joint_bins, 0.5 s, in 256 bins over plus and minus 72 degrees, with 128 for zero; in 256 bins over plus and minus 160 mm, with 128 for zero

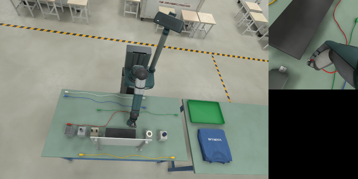R joints 1 35 118 23 100, 520 19 869, 18 59 -79, -11 -78 -61, 2, tips 18 34 124, 16 57 124, 7 45 63. Torso joints 660. Base. Camera 927 -166 2248, -51 11 -85, -2 99 14

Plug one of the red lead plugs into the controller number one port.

121 124 142 118 128 0 126 121 132 127 135 132 128 128 128 128 128 128 128
